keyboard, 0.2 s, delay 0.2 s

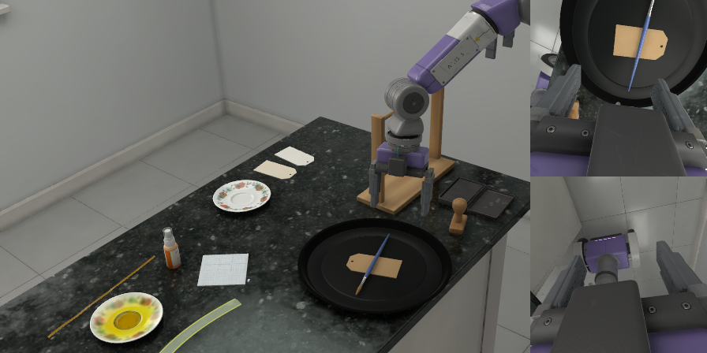R 617 777 1919, 0 100 0, 68 0 73, 94. L 206 798 1181, -7 99 -16, -91 0 42, 94. Camera 940, -4 51 86, 100 9 0

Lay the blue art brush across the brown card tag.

esc
